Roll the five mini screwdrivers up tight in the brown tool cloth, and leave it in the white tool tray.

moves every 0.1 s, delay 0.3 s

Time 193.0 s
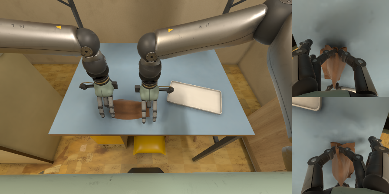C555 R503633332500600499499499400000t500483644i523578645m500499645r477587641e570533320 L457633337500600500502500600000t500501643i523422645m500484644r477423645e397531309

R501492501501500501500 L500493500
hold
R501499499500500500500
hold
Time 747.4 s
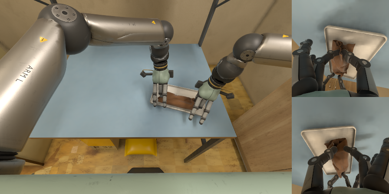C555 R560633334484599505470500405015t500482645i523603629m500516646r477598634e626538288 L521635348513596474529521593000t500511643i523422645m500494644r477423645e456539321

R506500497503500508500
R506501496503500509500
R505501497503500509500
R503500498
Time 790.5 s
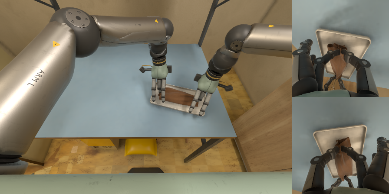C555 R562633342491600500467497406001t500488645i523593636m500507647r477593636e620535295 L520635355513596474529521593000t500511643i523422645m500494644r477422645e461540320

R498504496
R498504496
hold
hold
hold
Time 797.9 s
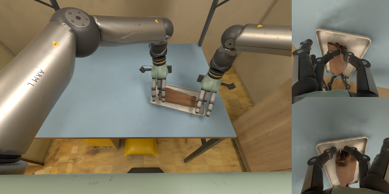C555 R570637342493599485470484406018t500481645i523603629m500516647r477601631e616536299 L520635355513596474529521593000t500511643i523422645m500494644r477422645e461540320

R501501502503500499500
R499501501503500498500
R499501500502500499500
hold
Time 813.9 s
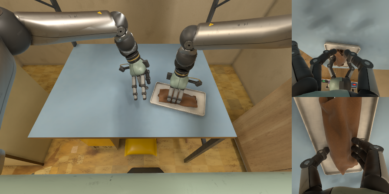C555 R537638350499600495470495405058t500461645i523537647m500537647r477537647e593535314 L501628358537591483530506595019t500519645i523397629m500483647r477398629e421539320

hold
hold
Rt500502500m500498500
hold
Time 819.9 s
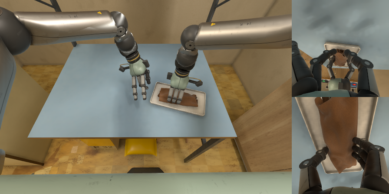C555 R537637350499600497470497405063t500459645i523539647m500539647r477539647e594535313 L501628358537591483530506595019t500519645i523397629m500483647r477398629e421539320

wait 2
Rm500501500r500501500
Rt500497500i500503500m500503500r500503500
R500499500
R500499501500500499500r500503500
R500499501
R499500500m500501500
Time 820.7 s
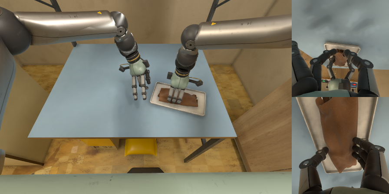C555 R537637350499600497470497405063t500459645i523540647m500540647r477540647e594535313 L501628358537591483530506595019t500519645i523397629m500483647r477398629e421539320

R500501499
R500501499
R500501499
R499501499
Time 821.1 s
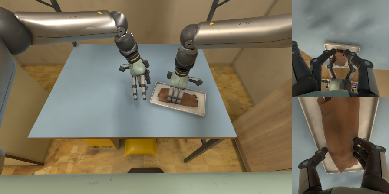C555 R537637351499600497470497405068t500456645i523542647m500542647r477542647e593535314 L501628358537591483530506595019t500519645i523397629m500483647r477398629e421539320

R499501499
R500501499
hold
hold
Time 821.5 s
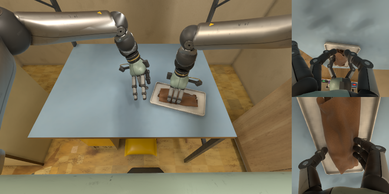C555 R537638351499600497470497405068t500456645i523542647m500542647r477542647e593535314 L501628358537591483530506595019t500519645i523397629m500483647r477398629e421539320

Rt500501500i500499500m500499500r500499500
Rt500504500i500496500m500496500r500496500
Rt500508500i500492500m500492500r500492500
Rt500511500i500489500m500489500r500489500
Rt500501500i500499500m500499500r500499500
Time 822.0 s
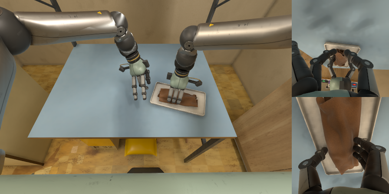C555 R538638351499600497470497405068t500456645i523542647m500542647r477542647e593536314 L501628358537591483530506595019t500519645i523397629m500483647r477398629e421539320

Rt500505500i500498500m500498500r500498500
Rt500506499i500497500m500497500r500497500
Rt500507499
R499499498
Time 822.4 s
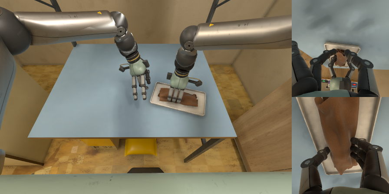C555 R538638351499600497470497405055t500463645i523535647m500535647r477535647e593536314 L501628358537591483530506595019t500519645i523397629m500483647r477398629e421539320

Rt500505499i500496499m500496499r500496499
Rt500505499i500496499r500496499
R500499499m500496499
Rt500504500i500497500m500497500r500497500
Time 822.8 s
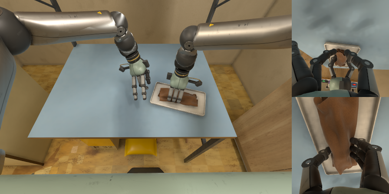C555 R537638350499600497470497405047t500468644i523533647m500533647r477533647e593536314 L501628358537591483530506595019t500519645i523397629m500483647r477398629e421539320

Ri500497500m500497500r500497500
Rt500503500
Rt500504500i500497500m500497500r500497500
Rt500503500
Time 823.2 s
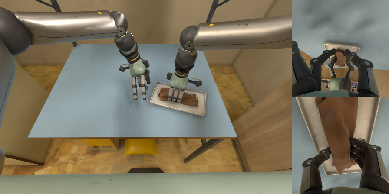C555 R537638350499600497470497405041t500471644i523530646m500530646r477530646e593536314 L501628358537591483530506595019t500519645i523397629m500483647r477398629e421539320

Rt500501500
hold
hold
hold
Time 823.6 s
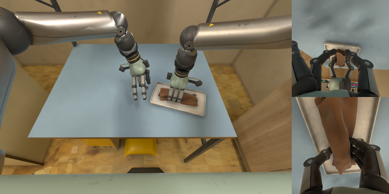C555 R538638350499600497470497405037t500473644i523528646m500528646r477528646e593536314 L501628358537591483530506595019t500519645i523397629m500483647r477398629e421539320

Rt500499500
hold
hold
hold
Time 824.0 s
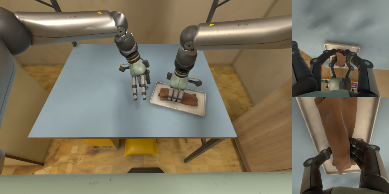C555 R538638350499600497470497405037t500473644i523528646m500528646r477528646e593535314 L501628358537591483530506595019t500519645i523397629m500483647r477398629e421539320

hold
Rt500501500
Rt500504500i500497500m500498500r500498500
Rt500505500m500497500r500497500
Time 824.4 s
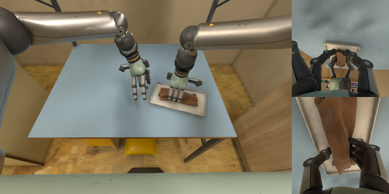C555 R538638350499600497470497405038t500471644i523528646m500527646r477528646e593535314 L501628358537591483530506595019t500519645i523397629m500483647r477398629e421539320

hold
Rt500504499i500497500m500497500r500497500
Rt500504499i500497500m500497500r500497500
Rt500504499
Ri500497499
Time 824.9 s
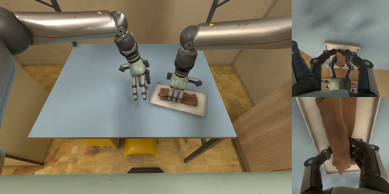C555 R538638350499600497470497405034t500474644i523526646m500526646r477526646e593535314 L501628358537591483530506595019t500519645i523397629m500483647r477398629e421539320

Rt500504499m500497499r500497499
Ri500497499
hold
hold
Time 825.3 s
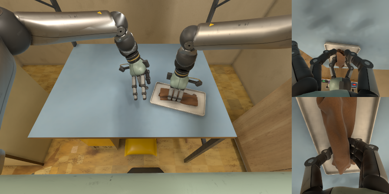C555 R537638350499600497470497405032t500475644i523525647m500525647r477525647e593535314 L501628358537591483530506595019t500519645i523397629m500483647r477398629e421539320

Rr500498500
Rm500498500
R500498499
hold
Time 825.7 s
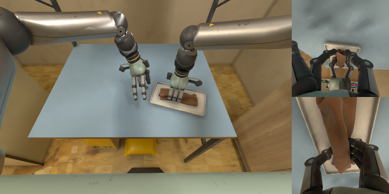C555 R538638350499600497470497405030t500476644i523524646m500524646r477524646e593535314 L501628358537591483530506595019t500519645i523397629m500483647r477398629e421539320

R499497499
R499497498i500498500
R500496498t500502500
R500495499t500501500
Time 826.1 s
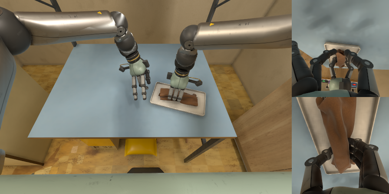C555 R538638350499600497470497405030t500476644i523524646m500524646r477523646e593535314 L501628358537591483530506595019t500519645i523397629m500483647r477398629e421539320

R499495499t500500501
R499495499
R500495499
R500495499
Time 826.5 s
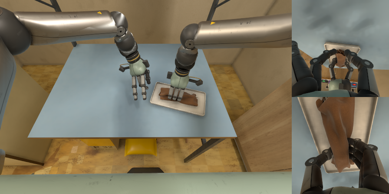C555 R538636350499600497470497405028t500477644i523522646m500523646r477523646e594534313 L501628358537591483530506595019t500519645i523397629m500483647r477398629e421539320

hold
hold
Rt500499500
hold
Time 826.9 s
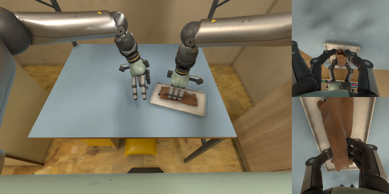C555 R537635350499600497470497405028t500477645i523522646m500523646r477523646e594534313 L501628358537591483530506595019t500519645i523397629m500483647r477398629e421539320

hold
hold
Rt500501499
Rt500505499i500498500m500498500r500498500
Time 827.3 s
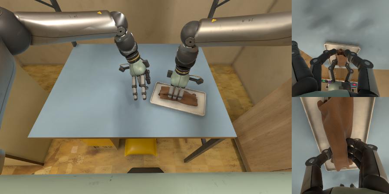C555 R537634350499600497470497405029t500476645i523522646m500523646r477522646e594534313 L501628358537591483530506595019t500519645i523397629m500483647r477398629e421539320

hold
hold
Rm500498500
Ri500498500m500497500r500498500
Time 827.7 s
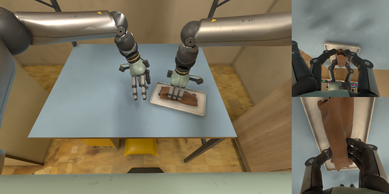C555 R537635350499600497470497405029t500476644i523522646m500522646r477522646e594534313 L501628358537591483530506595019t500519645i523397629m500483647r477398629e421539320

Rt500503500i500498500
Ri500498500r500498500
Rt500503500i500498500m500498500
Rt500503499i500498499m500497499r500498499
